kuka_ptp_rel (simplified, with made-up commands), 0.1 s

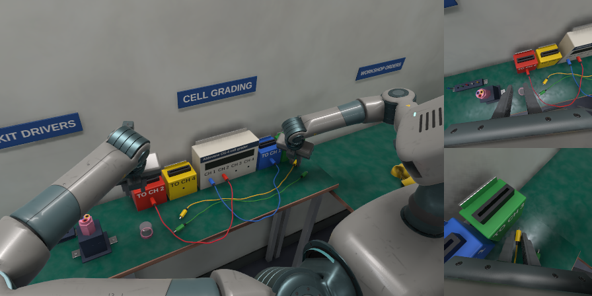R joints 91 37 -105 109 -116 95 133, 630 -275 16, 25 -41 -88, -85 -52 0, 19. L joints 125 72 -112 128 -96 74 50, 557 374 210, 46 -5 -88, -10 -99 0, 29. Torso joints 677. Camera -83 455 820, 70 -38 -61, -46 -89 3

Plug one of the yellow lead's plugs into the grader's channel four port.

R: GRIP(0.3)
